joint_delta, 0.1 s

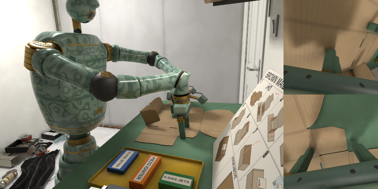R joints 79 15 -77 67 99 -102 85, 588 -81 15, 8 4 -100, -4 -100 -5, 92. L joints 87 36 -98 88 121 -61 56, 517 90 16, -2 -51 -86, -4 -86 51, 0. Torso joints 298. Base. Camera 676 -833 349, -32 92 -23, 95 32 -6

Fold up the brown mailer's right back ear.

R498499501496499504495501 L494494496493499499499501 B500500500
